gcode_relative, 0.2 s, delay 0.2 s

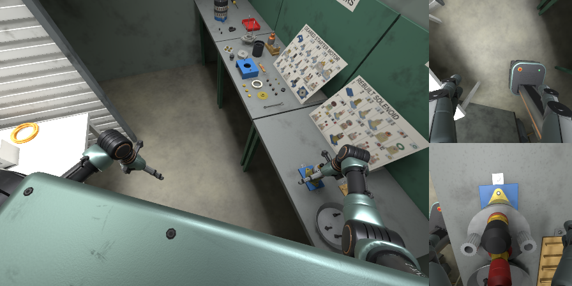R 506 -389 862, 1 0 -100, 50 -87 0, 126, tips 0 -101 126, 12 101 129, -12 102 129. L 293 359 980, 0 0 -100, 0 -100 0, 126, tips 0 75 145, 12 -74 147, -12 -74 147. Base. Camera 118 17 1660, 49 12 -86, 25 -97 0

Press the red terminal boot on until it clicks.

T1 G91 G1 X0.0 Y0.1 Z-5.9
